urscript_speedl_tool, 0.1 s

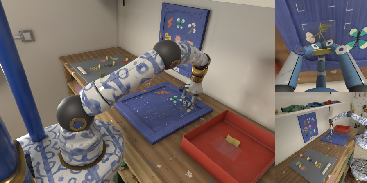R 295 561 774, -6 100 -2, 3 2 100, 0, tips 0 -6 145, 7 2 146, -7 5 145. Base. Camera 593, 2 53 85, 100 -3 0

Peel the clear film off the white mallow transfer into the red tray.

speedl(in_tool([-0.014, 0.002, 0.007, 0.33, 0.50, 0.07]), a=5)
rq_move(244)
set_thumb([0.000, 0.018, 0.000])
set_index([-0.002, -0.004, -0.014])
set_middle([0.009, -0.012, 0.000])
set_base([0.000, 0.000, 0.00])
